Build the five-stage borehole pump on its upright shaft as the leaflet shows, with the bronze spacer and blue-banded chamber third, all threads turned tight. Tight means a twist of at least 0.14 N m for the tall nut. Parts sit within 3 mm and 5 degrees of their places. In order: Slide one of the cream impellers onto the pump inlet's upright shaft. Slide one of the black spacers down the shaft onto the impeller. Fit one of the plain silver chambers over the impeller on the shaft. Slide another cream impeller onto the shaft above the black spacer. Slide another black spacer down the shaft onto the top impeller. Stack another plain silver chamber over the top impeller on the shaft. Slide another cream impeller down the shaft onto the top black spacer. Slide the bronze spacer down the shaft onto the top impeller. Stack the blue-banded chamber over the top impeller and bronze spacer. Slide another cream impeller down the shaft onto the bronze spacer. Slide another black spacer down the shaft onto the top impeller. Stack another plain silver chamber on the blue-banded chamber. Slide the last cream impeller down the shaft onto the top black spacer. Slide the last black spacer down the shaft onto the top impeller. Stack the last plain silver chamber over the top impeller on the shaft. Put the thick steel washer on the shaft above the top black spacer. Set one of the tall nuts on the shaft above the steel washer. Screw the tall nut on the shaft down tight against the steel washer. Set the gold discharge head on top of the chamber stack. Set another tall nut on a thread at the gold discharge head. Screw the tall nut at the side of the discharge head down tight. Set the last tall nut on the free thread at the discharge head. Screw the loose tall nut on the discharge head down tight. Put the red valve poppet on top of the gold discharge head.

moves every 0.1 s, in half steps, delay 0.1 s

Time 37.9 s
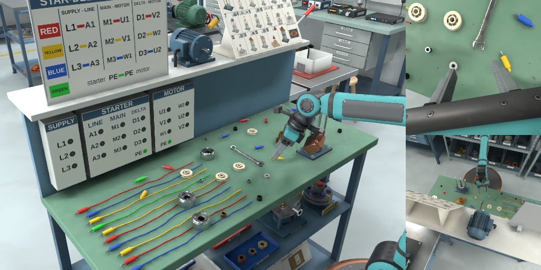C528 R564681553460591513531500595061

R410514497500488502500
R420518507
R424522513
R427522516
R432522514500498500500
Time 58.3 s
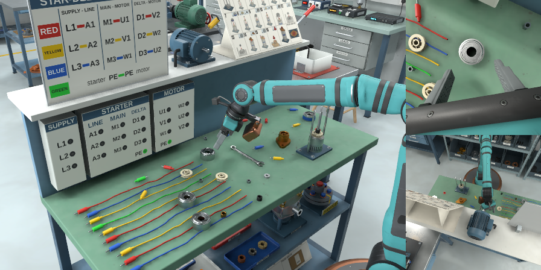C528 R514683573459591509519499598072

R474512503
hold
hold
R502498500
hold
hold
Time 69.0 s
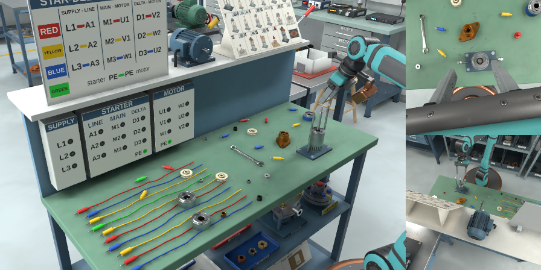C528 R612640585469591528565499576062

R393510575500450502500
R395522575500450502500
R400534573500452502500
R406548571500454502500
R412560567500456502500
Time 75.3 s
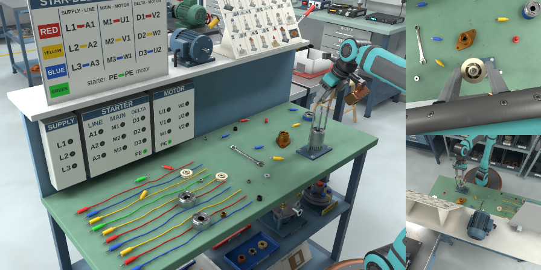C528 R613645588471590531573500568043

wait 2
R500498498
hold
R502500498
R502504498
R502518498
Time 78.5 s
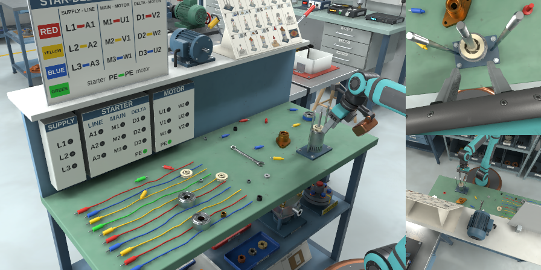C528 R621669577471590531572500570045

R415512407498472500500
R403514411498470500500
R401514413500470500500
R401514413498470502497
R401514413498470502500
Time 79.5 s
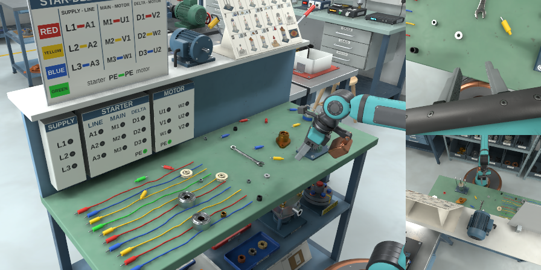C528 R579675535461591516536499593042

R395514406500468502500
R395514406498468502500
R395514406498468502500
R397516407498470500500
R397516407498470500500
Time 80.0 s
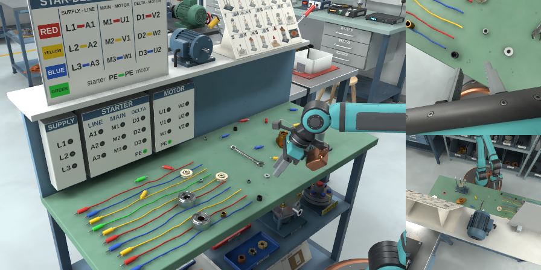C528 R558678517458591507515499599038

R397516405498470502497
R397516407498468502500
R397516409500470502500
R403518421500474500500
R410522439498482502500
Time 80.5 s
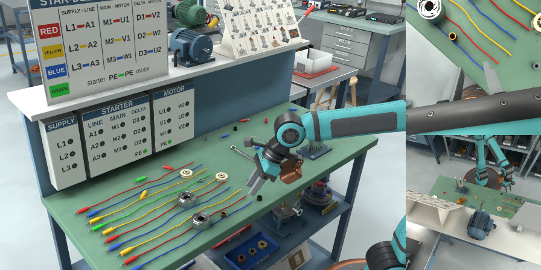C528 R533682494458591497490499599035

R423526459498490502500
R433528476
R452520486
hold
R494500498
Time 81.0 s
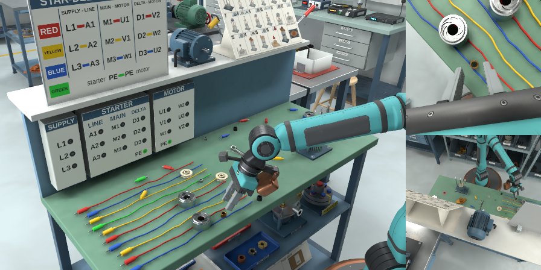C528 R518688487459591494484500599035

hold
R502498500500498500500
hold
hold
R500520500
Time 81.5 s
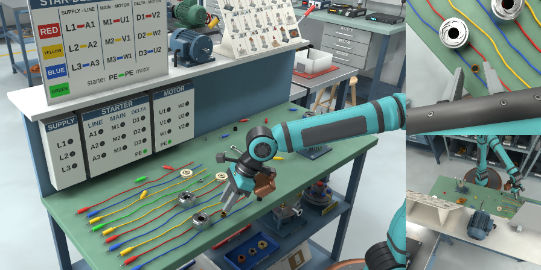C528 R517688487458591493483500599035

R500542500
R500550502
R502540500
R502520500
hold
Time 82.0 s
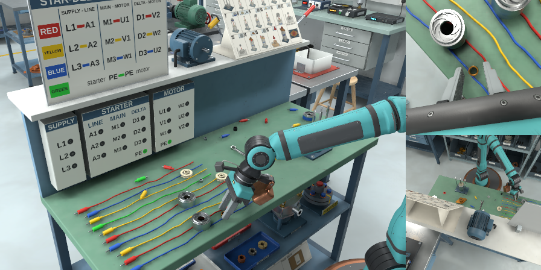C528 R516697487458591493483500599035

R502500500
R504498500500500500476
hold
hold
hold
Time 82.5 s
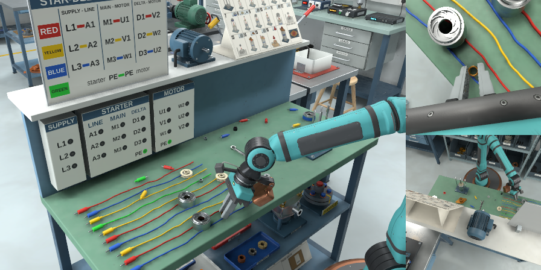C528 R517697487458591493483500599016

hold
R502498500500500500494
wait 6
R522474509500502502500
R543448519500506502500
R567430542500512500500
R578432563500518500500
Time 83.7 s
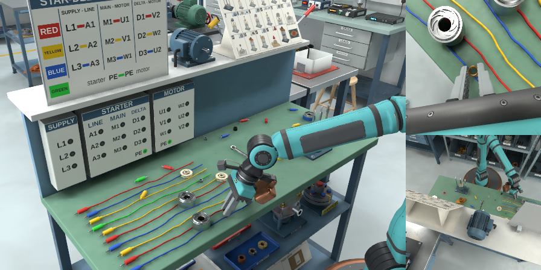C528 R520694489458590493484500599016

R581440579500524500500
R583444587502528500500
R583446589502530498500
R581448591502530498500
R581450591500530500500
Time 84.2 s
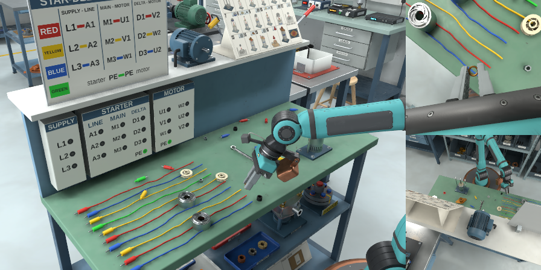C528 R537680506457590501502500600016

R581450591500530500500
R583448591502530500500
R583448591502528498500
R583448591502528498500
R583450591502530498500
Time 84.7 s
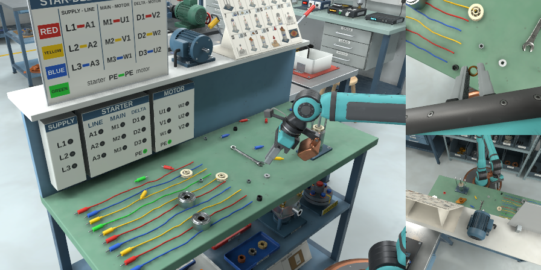C528 R556669526459590510524501597016

R583450591502530500500
R583448591502530500500
R583448591502530500500
R583450591502530498500
R583450591502530498500
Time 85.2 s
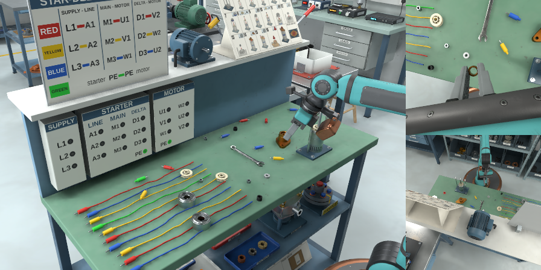C528 R575658546462590519545501589016

R583450591502530498500
R583448591502530498500
R583448591500530498500
R583450591500530500500
R585456591500530500500
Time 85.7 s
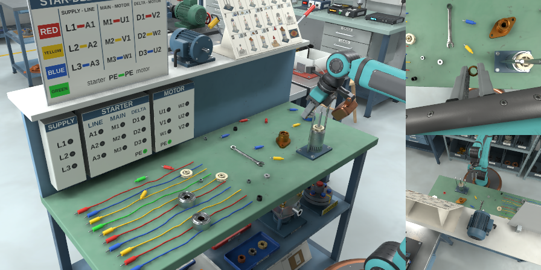C528 R593647566467591527564500577016

R583472591502526498500
R579490585502520498500
R562514566502512498500
R543528545
R523524523
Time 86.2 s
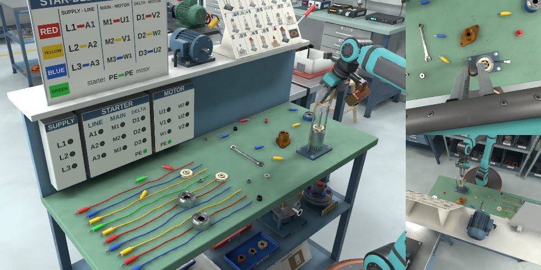C528 R611642585472591532576501565016

hold
R504502500
R502498498500502500500
hold
hold
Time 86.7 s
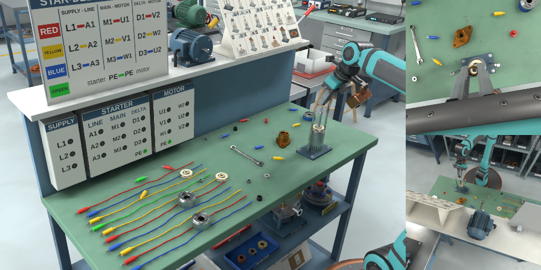C528 R614646588473591532577500564016

R500500498
R500504498
R500520498
R502534498
R502546498
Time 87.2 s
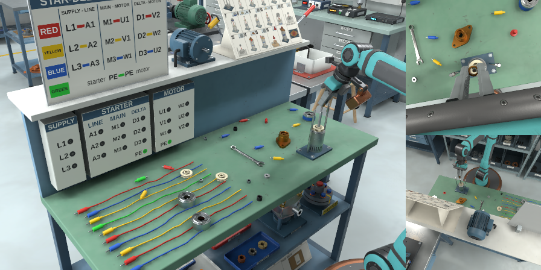C528 R614648588473591532577500564016

R502552498
R502564498
R502572498
R500566498
R500550498
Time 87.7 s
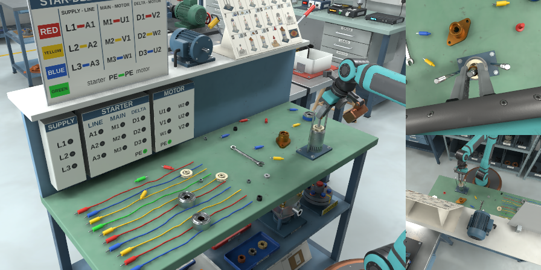C528 R614662588473591532577500564016

R502536498
R502526500
R502516500
hold
hold
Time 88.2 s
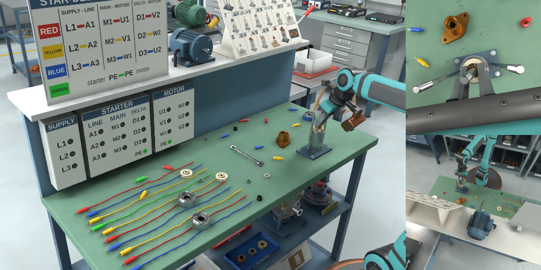C528 R614669588473591532577500564016

R500500498500500500510
R500500498500500500507
hold
hold
R506496494
R523488477
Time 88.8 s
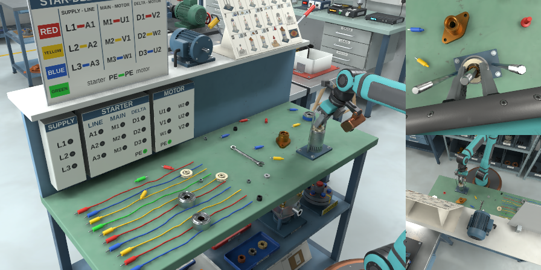C528 R614669588473591532577500564023

R543480459
R569476468
R588480495
R595490539
R590498571500500500509
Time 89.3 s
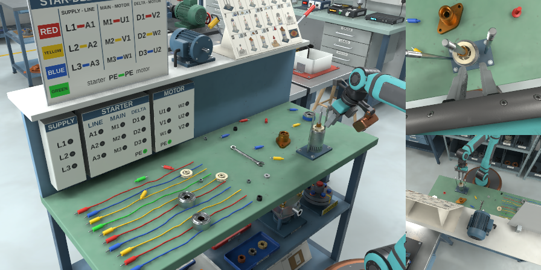C528 R625666583473590533577500564023

R571510598
R550518614500500498510
R524526623
R504530626500502498510
R490534628
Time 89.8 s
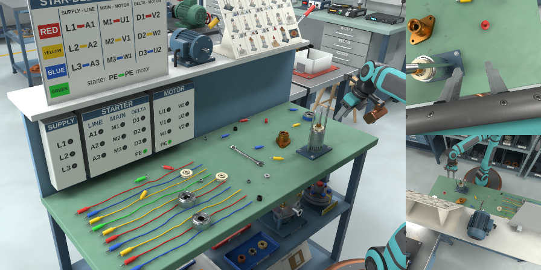C528 R639668604473591532577500564041

R486534626502502500511
R486532624502500500500
R484532622502500500509
R482534621
R480534617502500500503
